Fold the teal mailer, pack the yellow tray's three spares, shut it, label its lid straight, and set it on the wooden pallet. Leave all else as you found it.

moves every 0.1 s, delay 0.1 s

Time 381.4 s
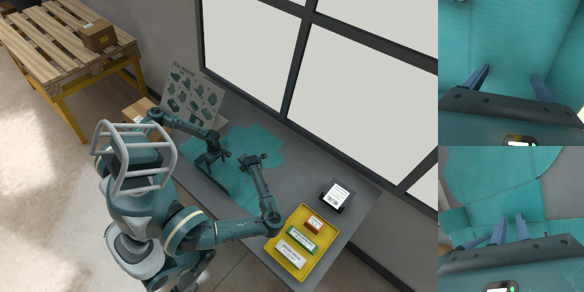C552 R526805455493587550563542435020e543749354 L492808457510599491429501429089e417746489

R500506502
hold
hold
R500493501499500500510
R500481501498500499525
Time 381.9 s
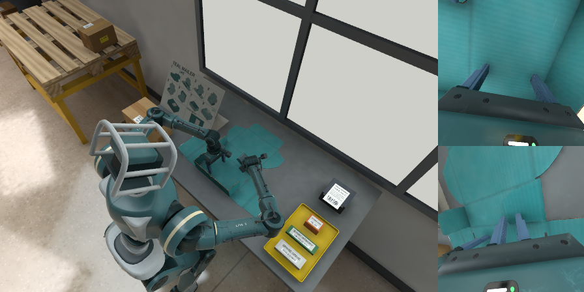C552 R526804455494587549563541435024e543748355 L492808457510599491429500429089e417747489

R500470502497500497500
R500467501494500495527e500477512
R502465500492500493500e499470515
R504467498491497492519
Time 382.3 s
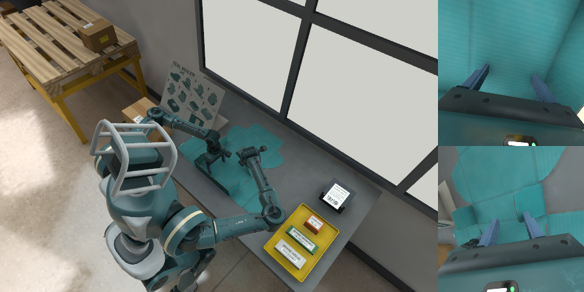C552 R526790455500591542566531432060e543739359 L492808457510599491429501429089e417746489

R508480496491481493500
R511495494490464495512
R513502493490456497500
R512502493490455498512
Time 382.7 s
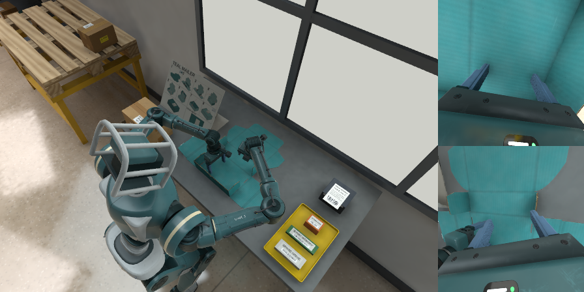C552 R530785453493596528591518464081e542735362 L492808457510599491429501429089e417747489

R513502492490454498500
R514502492491454498512
R515502492491454497500e491494523
R515504492490455497510e489493524
